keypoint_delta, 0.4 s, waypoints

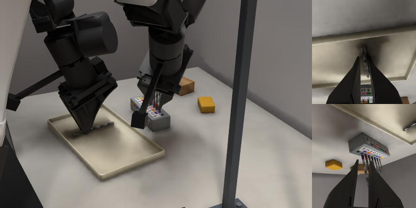R 0 341 697, 0 76 65, -92 -25 30, 17. L -145 399 703, 31 93 19, -53 0 85, 14. Camera 417, 0 44 90, 100 0 0

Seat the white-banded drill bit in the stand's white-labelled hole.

R500500500501500500501501500 L500500500508500488493500512
